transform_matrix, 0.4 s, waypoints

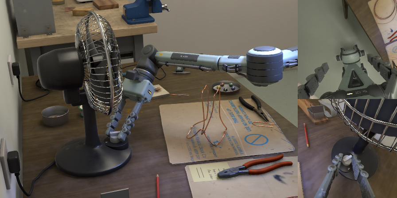R 340 -844 810, 67 -34 -66, -45 -89 0, 31. L 408 1 1100, 0 0 -100, 0 -100 0, 116. Camera 1388 -554 1382, -90 -17 -40, -16 99 -5
right matrix: 0.595 -0.448 0.667 0.340 -0.296 -0.894 -0.336 -0.844 0.747 0.002 -0.665 0.810; gripper: 0.031
left matrix: 1.000 0.002 -0.001 0.408 0.002 -1.000 -0.002 0.001 -0.001 0.002 -1.000 1.100; gripper: 0.116

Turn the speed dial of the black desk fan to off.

right matrix: 0.644 -0.283 0.711 0.339 -0.188 -0.959 -0.212 -0.844 0.742 0.003 -0.670 0.809; gripper: 0.000
left matrix: 1.000 0.001 0.000 0.408 0.001 -1.000 0.000 0.000 0.000 0.000 -1.000 1.100
